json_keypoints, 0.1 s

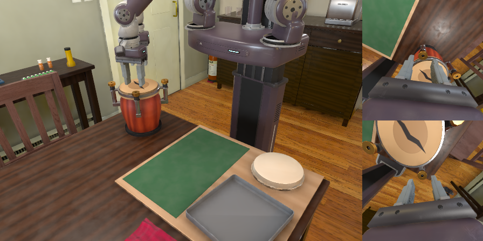R 323 -288 256, 1 0 -100, 73 -68 1, 44. L 453 -122 255, -1 0 -100, 49 -87 -1, 44. Base. Camera 893 633 597, -56 -65 -51, -75 66 -3
{"right": {"points": [322.1, -287.8, 376.0, 299.8, -266.1, 255.8, 346.3, -309.8, 256.2]}, "left": {"points": [454.5, -122.1, 374.6, 469.3, -149.9, 254.4, 437.5, -93.8, 254.8]}, "base": [0.0, 0.0, 0.000]}

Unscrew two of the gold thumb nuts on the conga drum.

{"right": {"points": [322.9, -285.7, 370.0, 303.5, -261.2, 249.8, 344.0, -310.5, 250.2]}, "left": {"points": [454.8, -121.6, 368.7, 465.5, -151.1, 248.4, 441.7, -91.1, 248.9]}}
